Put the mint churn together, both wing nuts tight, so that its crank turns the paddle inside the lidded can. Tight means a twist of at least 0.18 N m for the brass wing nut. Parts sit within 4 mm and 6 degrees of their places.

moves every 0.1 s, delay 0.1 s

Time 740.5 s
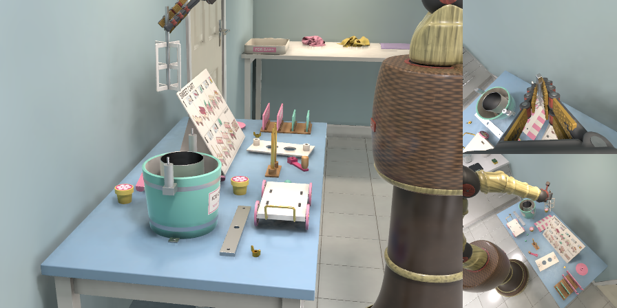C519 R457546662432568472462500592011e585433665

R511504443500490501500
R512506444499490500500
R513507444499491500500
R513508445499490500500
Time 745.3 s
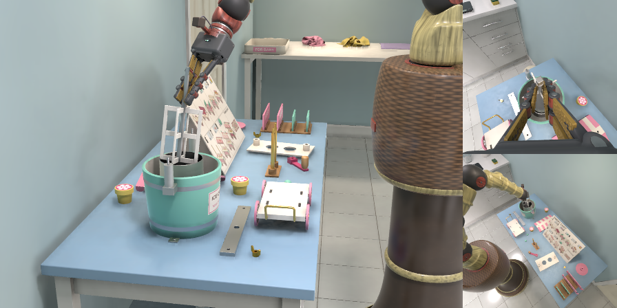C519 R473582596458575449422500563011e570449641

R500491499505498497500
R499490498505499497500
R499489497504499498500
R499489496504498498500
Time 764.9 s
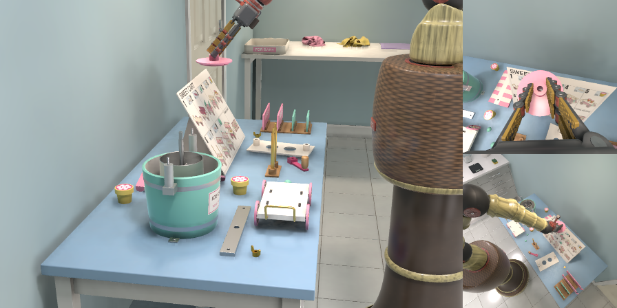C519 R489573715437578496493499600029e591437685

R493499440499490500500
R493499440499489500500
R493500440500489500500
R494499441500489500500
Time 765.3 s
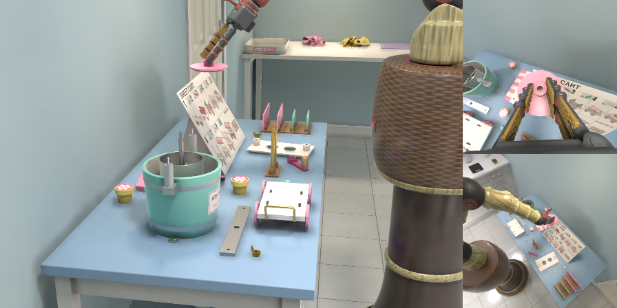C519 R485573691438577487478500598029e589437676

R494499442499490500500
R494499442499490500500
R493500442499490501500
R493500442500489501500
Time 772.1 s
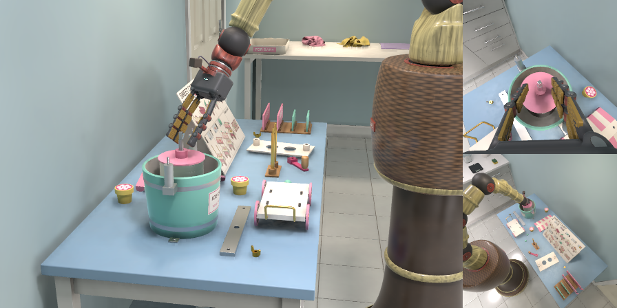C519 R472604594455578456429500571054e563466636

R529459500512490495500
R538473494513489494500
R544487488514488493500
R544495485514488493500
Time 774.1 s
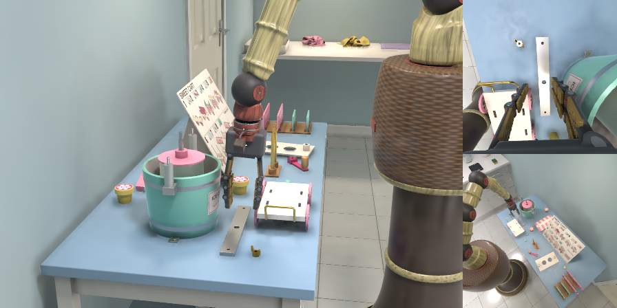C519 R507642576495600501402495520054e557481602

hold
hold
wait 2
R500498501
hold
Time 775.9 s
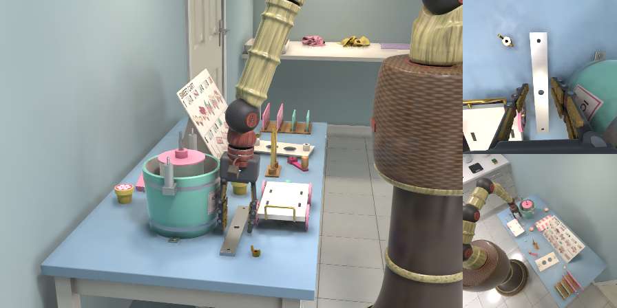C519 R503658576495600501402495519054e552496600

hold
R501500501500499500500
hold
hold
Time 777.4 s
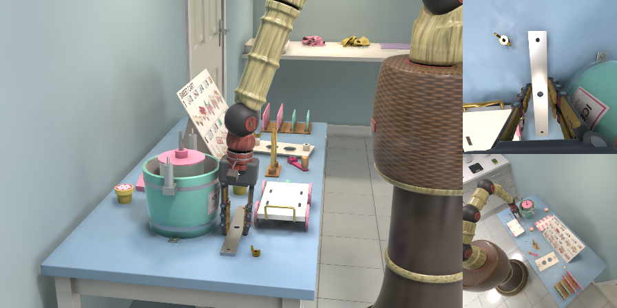C519 R503660576495600501402495518035e552498600

R506467500
R507451499
R509444500
R508440499
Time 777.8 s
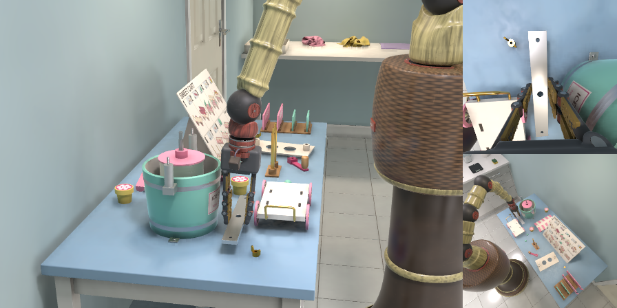C519 R504649576495600501402495518035e555488601

R508440499
R504441501500499500500
R499441503500498500500
R493442506
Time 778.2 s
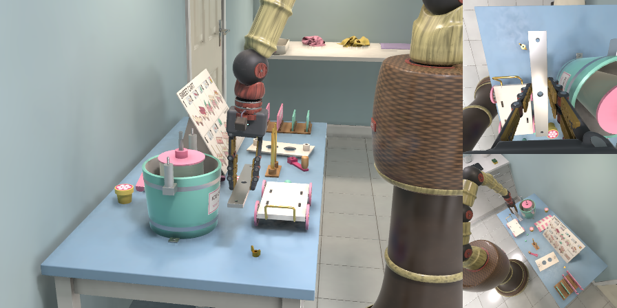C519 R507626576494600500402494518035e562468604

R488445509500499499500
R483452512
R480458513
R481461513
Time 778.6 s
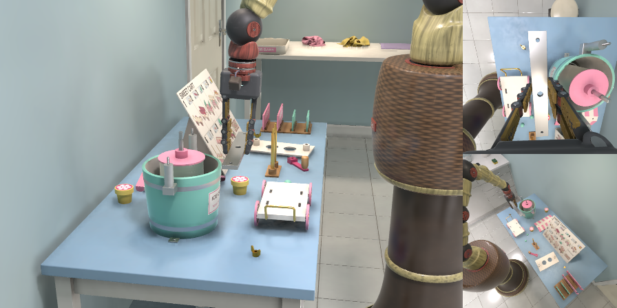C519 R502605579495600500401495516035e568455611

R483463512500501500500
R484476513
R485491514500502500500
R488503512
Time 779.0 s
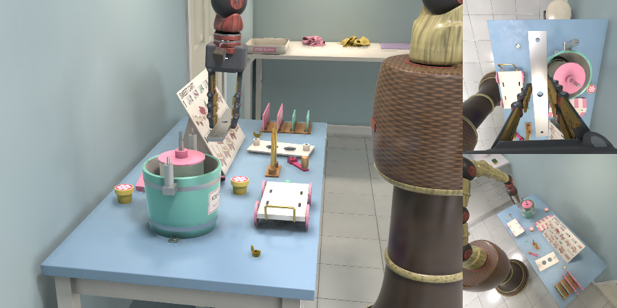C519 R494591584495600500402495517035e569450616

R491505508
R497503505
R500499503
hold
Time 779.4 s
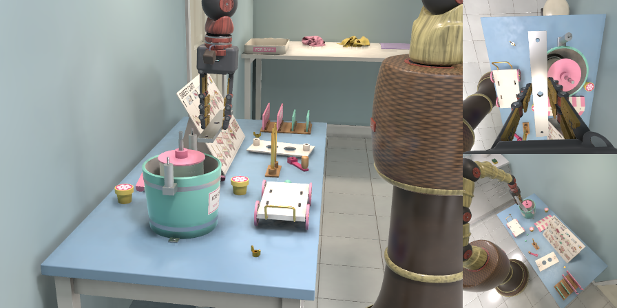C519 R490594587496600500402496519035e566453618

R502497501
hold
hold
hold
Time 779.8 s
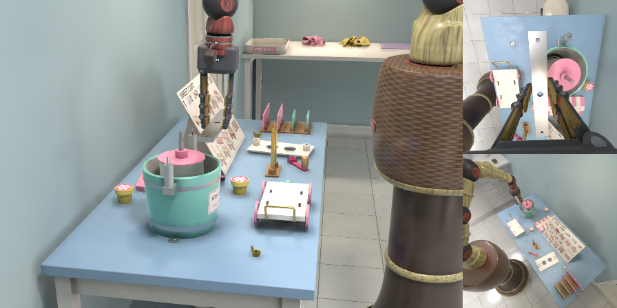C519 R490594587495600500402495519035e566453618

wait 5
R502497501
hold
hold
hold
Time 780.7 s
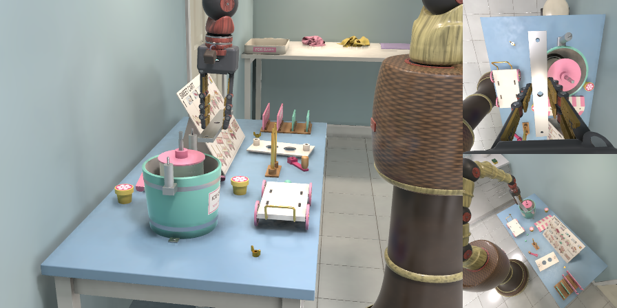C519 R491594587495600500402495519035e566453618

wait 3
R492498501
R482498501
R475499501
R475499501501501501500
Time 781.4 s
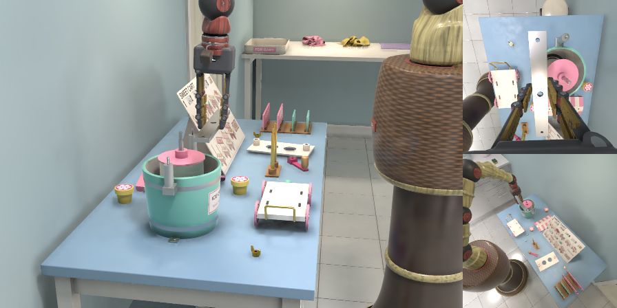C519 R487594587495600500402496518035e564455618

R476498500
R477497500
R477498500
R477498501
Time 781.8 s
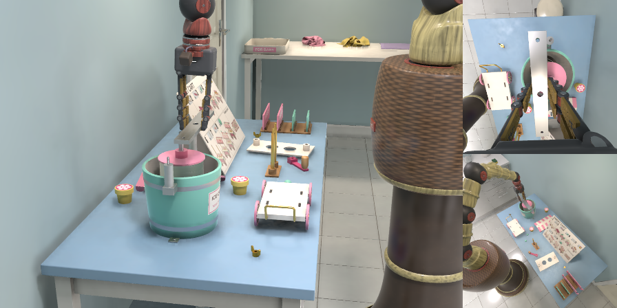C519 R476595587495600501402495519035e559462618

R482501501500500501500
R489504501
R497506501
R500503501
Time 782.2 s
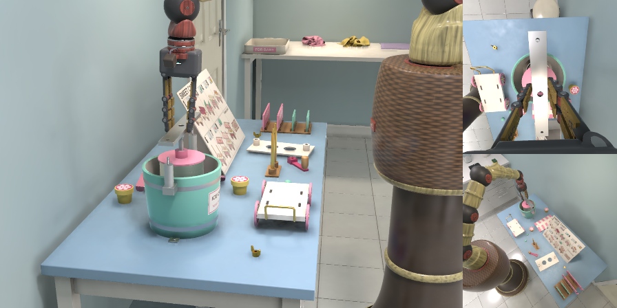C519 R468596587495600501402495519035e555468617

R502501501
hold
hold
hold
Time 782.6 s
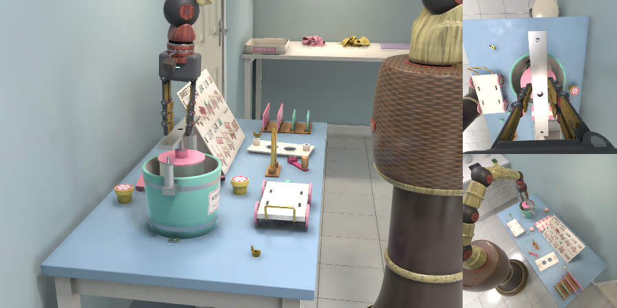C519 R468598587494600501402494519035e555469617

R501503501
R501509501
R502511502
R501507501
hold
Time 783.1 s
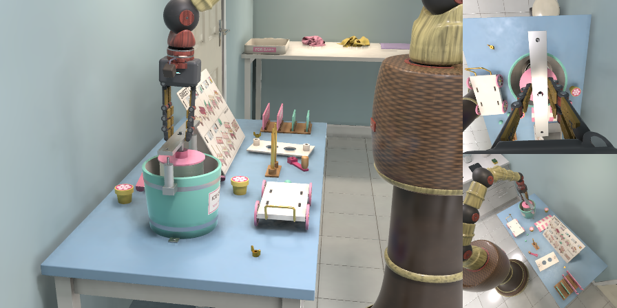C519 R468602587495600501402495519035e554471617

hold
hold
hold
R502498500
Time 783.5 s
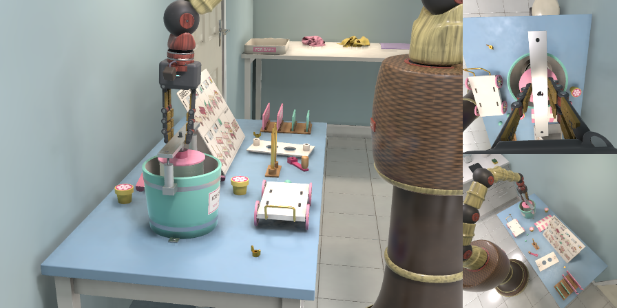C519 R468603587494600501402494519035e553472617

R502500500
R502501500
R502501500
R501500501
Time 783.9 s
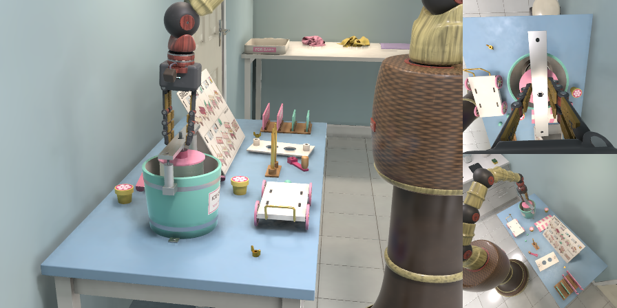C519 R468604586494600501402494519035e553472617

R501499501
hold
hold
R501501501
R501506501
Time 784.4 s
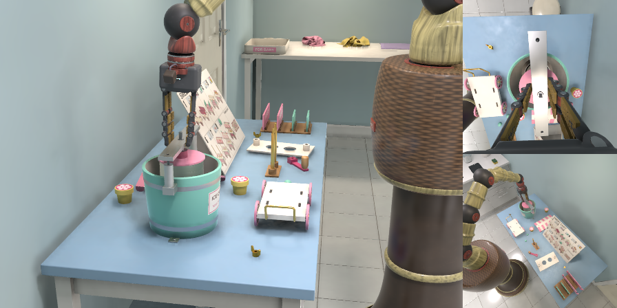C519 R468604586495600501402494519035e553473616

R501508501
R501506501
hold
hold
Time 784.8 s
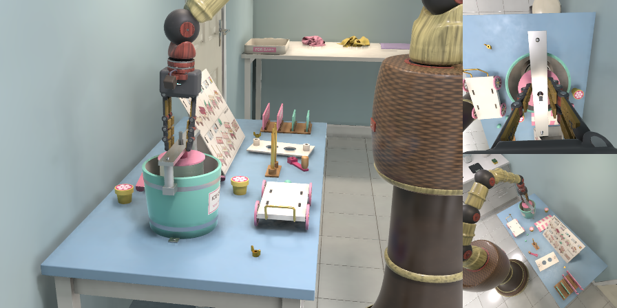C519 R468608586495600501402495519035e552475616

R501499501500500500516
hold
hold
hold
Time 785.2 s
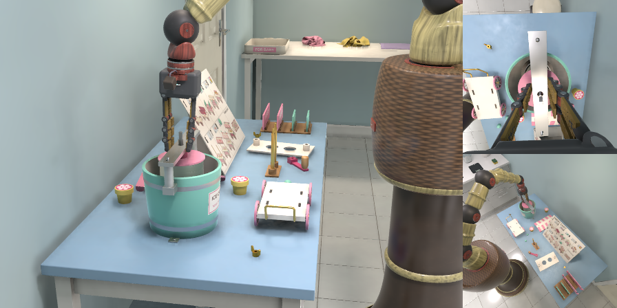C519 R468608586495600501402495519036e552476616

hold
hold
hold
hold
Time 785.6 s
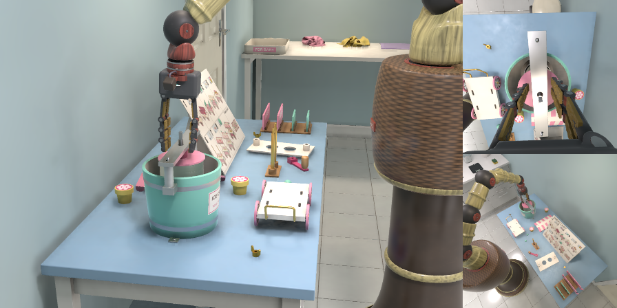C519 R468608586495600501402495519052e552476616

R502482501
R502468501
R505460498500496501500
R512467494500490500500
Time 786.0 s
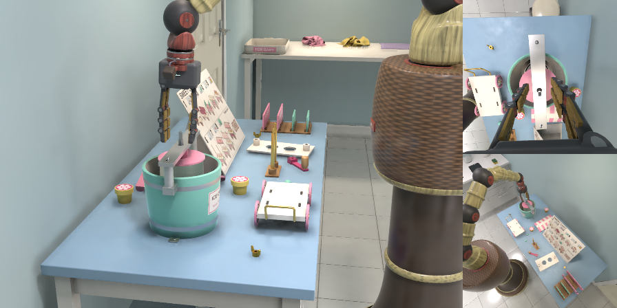C519 R468601586494600501402494518052e554472617

R518478487500479499500
R523491482500470499500
R525500481500465499500
R523502483500463499500
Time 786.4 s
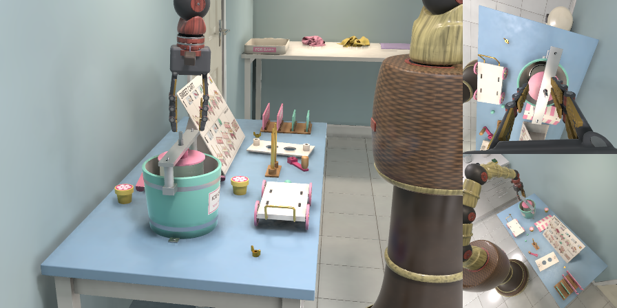C519 R475594580495600499401495485052e559464615

R521502486500463499500
R521502486500463499500
R521500486500463499500
R521499485500463499500
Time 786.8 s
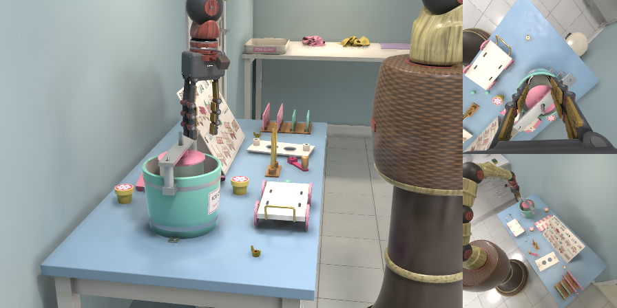C519 R484595573497600498422496437052e562461612

R521499485500463500500
R521500485500463500500
R520499485500463500500
R521501485501463499500
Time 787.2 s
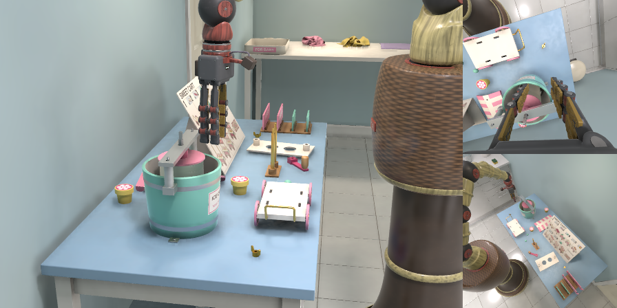C519 R492596566498600497465496406052e566459609

R520506486501463499500
R519511487500463500500
R516515489500463500500
R515516490500463500500
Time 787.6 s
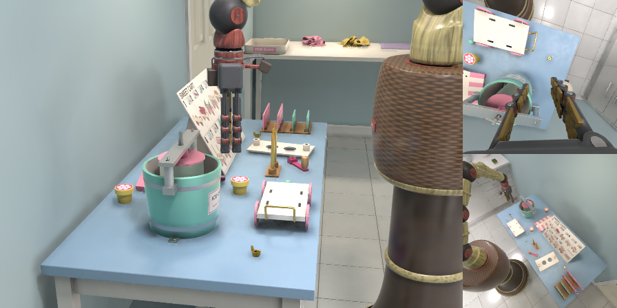C519 R499600560500600497518497402052e568460605

R513518491500463500500
R513520492500463500500
R512521493500463500500
R512521493500463501500
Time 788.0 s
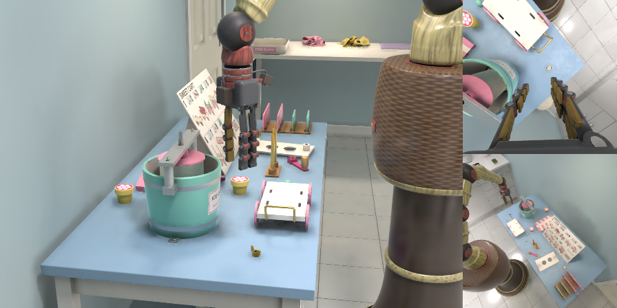C519 R504608556502600498565498424052e567464600

R510521493500463501500
R510521493500463501500
R510522494500463501500
R510523495500463501500
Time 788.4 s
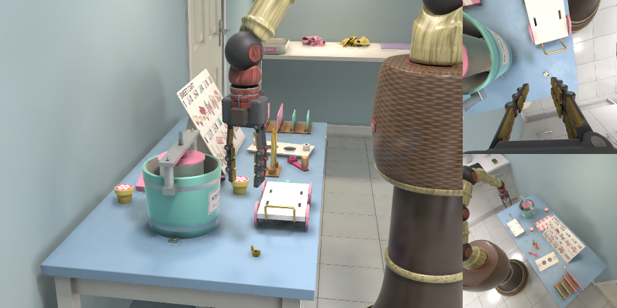C519 R508618553502600500595498468052e567470596

R509522495500463501500
R509523495500463500500
R509524494499463500500
R509526494499464501500
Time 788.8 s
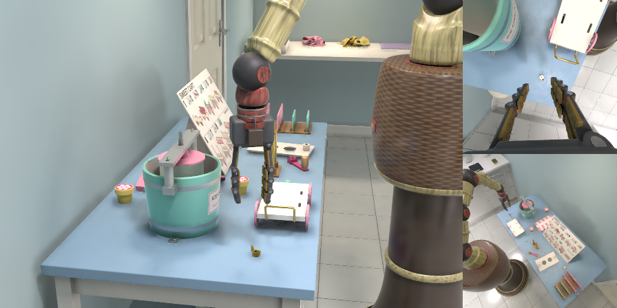C519 R511628550501600501598499521052e566477592

R509530495499468501500
R508532495500474501500
R506528497500485500500
R503520500499494500500
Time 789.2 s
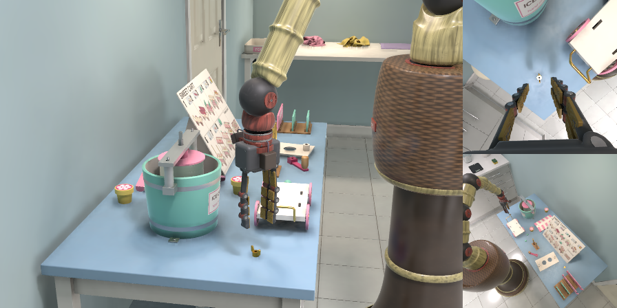C519 R515641548500600501580499559052e565486588

R501509501
hold
hold
hold
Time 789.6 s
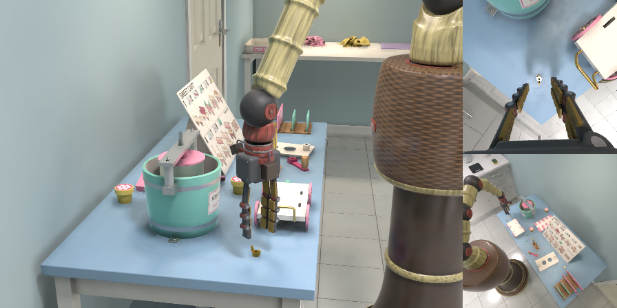C519 R515646548500600500579500561052e564491587

R499511502500500501476
R498524503500499501500
R499531503
R498525501
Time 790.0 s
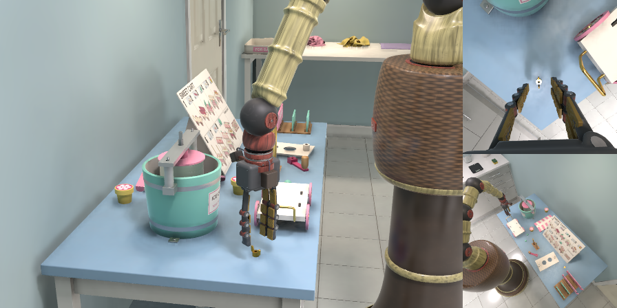C519 R514652548500600500579500562052e563495586

R500517501
R502509502
R501502501
R501500501500500500500
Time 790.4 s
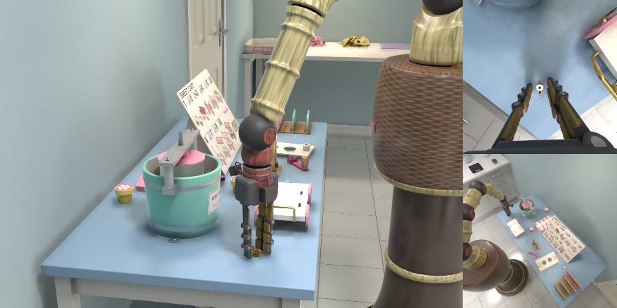C519 R514660548500600500579500562030e562503585

hold
hold
R501498501500500500472
hold
hold
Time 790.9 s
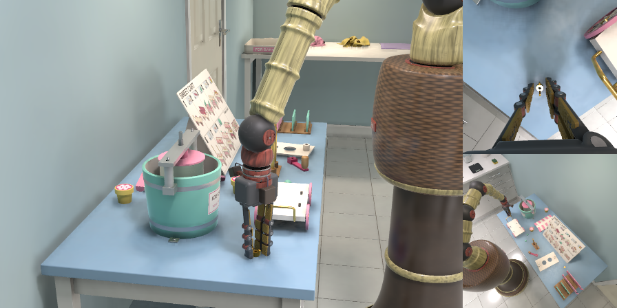C519 R514660548500600500579500562028e562503585

hold
hold
hold
hold
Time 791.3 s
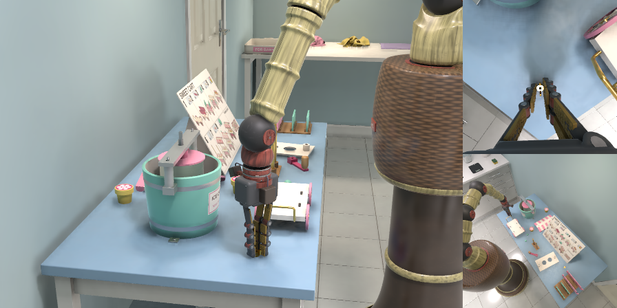C519 R514660548500600500579500562014e562503585

hold
hold
hold
R501483501500499500500
R499467501500498500500
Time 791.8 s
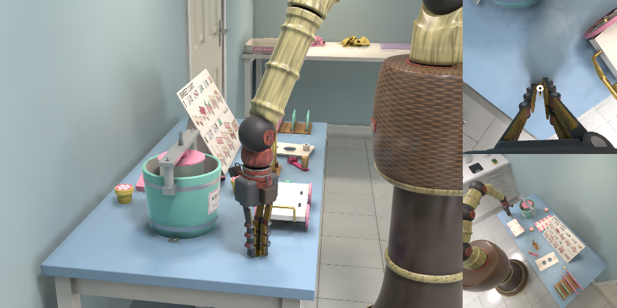C519 R514660548500600500579500562013e562503585

R495452502500493500500
R494448504500487500500
R491448504500482500500
R490451504500481500500
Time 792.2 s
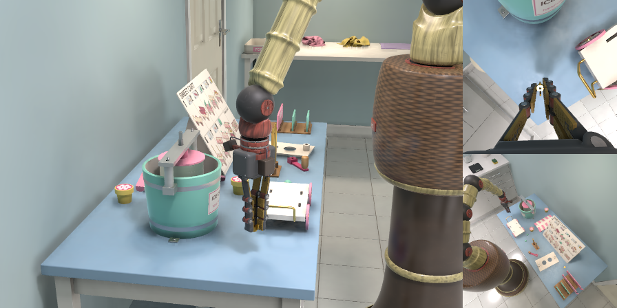C519 R512641549499600500570501572013e564490588

R489453505501480499500
R488453504500480500500
R489453505500480500500
R488453505500481500500
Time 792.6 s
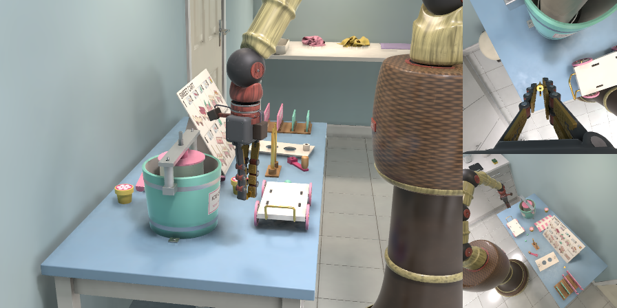C519 R507623550500600500547501588013e566477593

R485452506501481500500
R481455507501481500500
R475464509500482500500
R468474511500483499500
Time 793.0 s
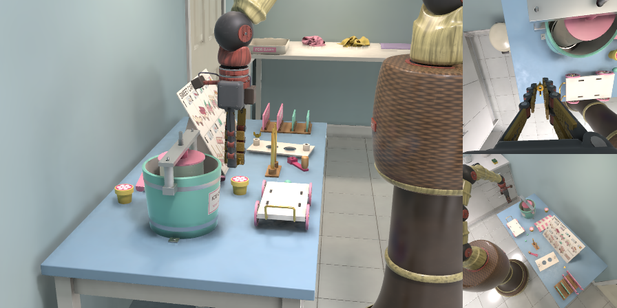C519 R499604553499600500521500598013e568467598

R459484514500483499500
R453490515500482500500
R454492516500484501500
R460492514500487501500
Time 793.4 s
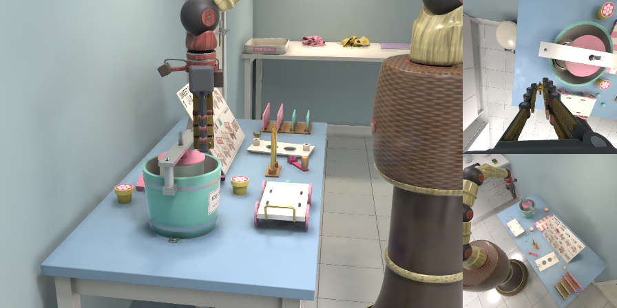C519 R481599558501600500496500600013e561472602

R468496512500492501500
R475503509500496501500
R484508507
R489508504
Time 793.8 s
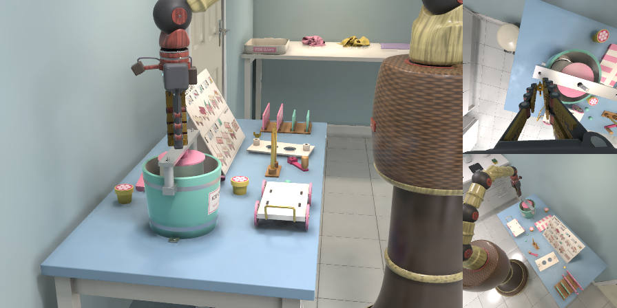C519 R468599562501600500485500599013e554481605

hold
R500500502
hold
hold
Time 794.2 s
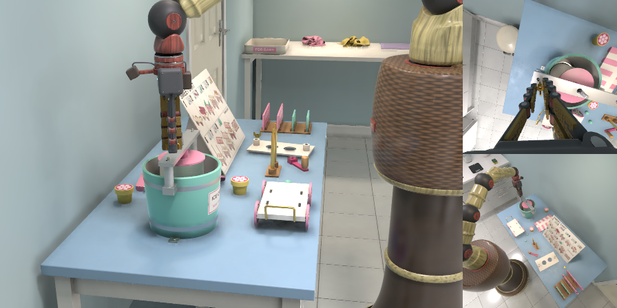C519 R466601563500600500485500599013e552485605

hold
hold
hold
hold
R497501498
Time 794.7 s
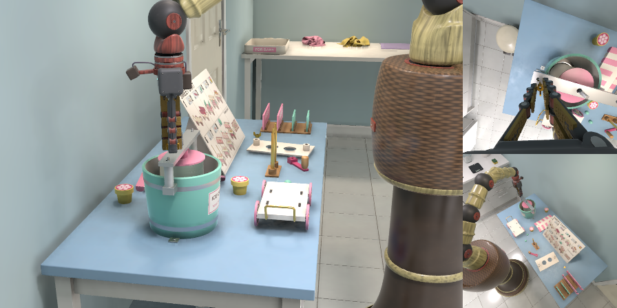C519 R466601563500600500485500599013e552485605

R492504496
R493507496
R497506499
R501503501
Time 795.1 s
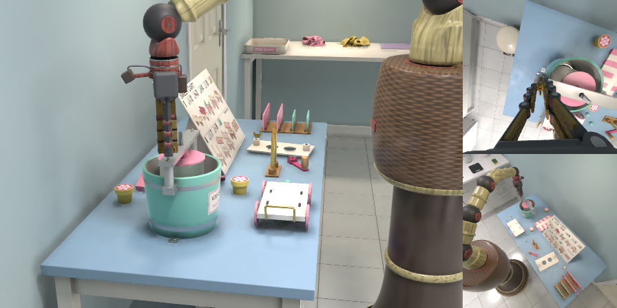C519 R463603561501600501485500599013e551491604

R502503501
hold
hold
hold
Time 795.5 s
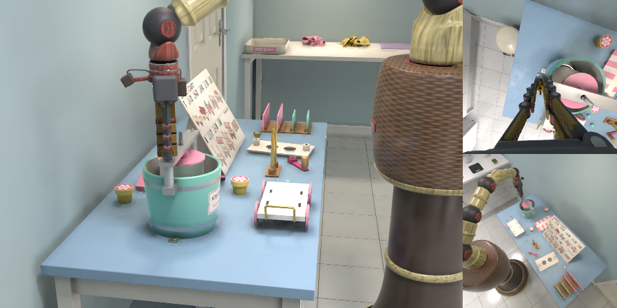C519 R463605561500600500485500599013e550493604

hold
R501499501500503501500
R501499501500522501500
R501499501500544501500
R501499502500556501500
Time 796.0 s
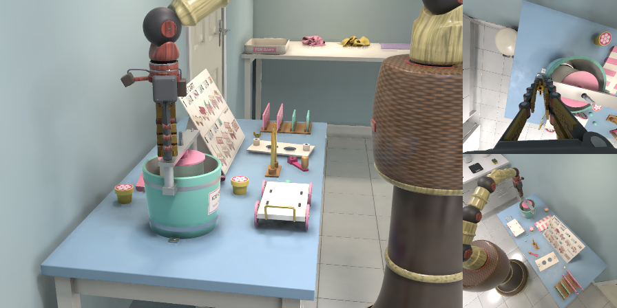C519 R463605561500600501497499600013e550492604

R501499502500558501500
R501499502500558501500
R502499502500558501500
R502499502500558501500
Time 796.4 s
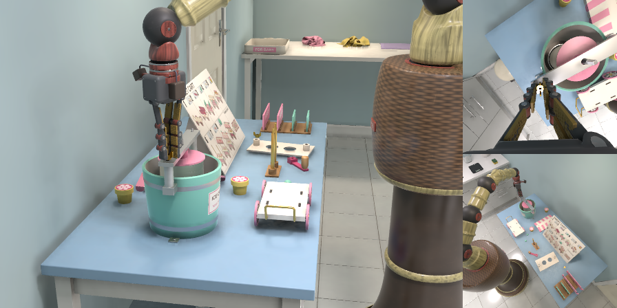C519 R463605562500600501569499572013e550493604

R502499502500558501500
R502499502499558501500
R502499502499558501500
R502499502500558500500
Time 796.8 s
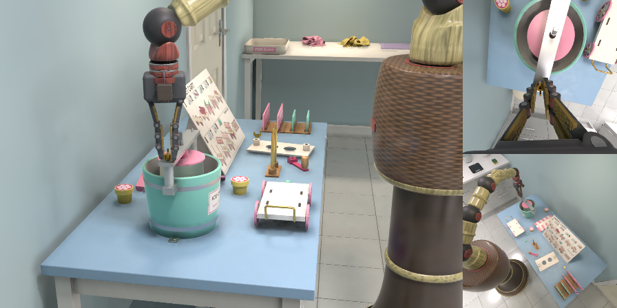C519 R463605562500600501600500498013e550492604

R502499502500558500500
R503499501500558500500
R503499501500558501500
R503499501500558501500
